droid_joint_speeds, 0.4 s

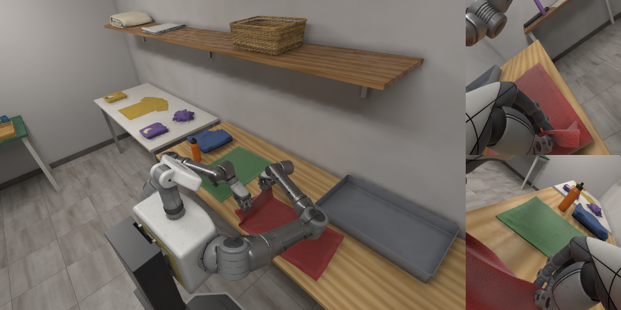R joints 69 27 -60 88 87 -61 -23, 642 86 98, 0 3 -100, 0 100 3, 0, tips 19 49 130, 26 64 135, 6 64 135, -12 59 132. L joints 49 60 -57 136 80 -54 -10, 453 87 97, 0 -8 -100, 0 100 -8, 0, tips 18 -47 132, 25 -63 135, 7 -63 135, -11 -58 131. Torso joints 692. Base. Camera -189 -608 1131, 54 61 -58, 70 -71 -9

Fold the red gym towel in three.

[-0.09, 0.23, 0.12, 0.18, 0.11, -0.04, -0.09, 1.00, 0.000, 0.000, 0.000, 0.000, 0.000, 0.000, 0.000, 0.000, 0.000, 0.000, 0.000, 0.000, 0.20, -0.28, -0.08, -0.02, -0.17, -0.20, 0.34, 1.00, 0.002, 0.000, -0.002, 0.000, 0.003, 0.000, -0.002, 0.003, -0.001, 0.000, 0.003, -0.001, 0.000, 0.000, 0.000, 0.000]
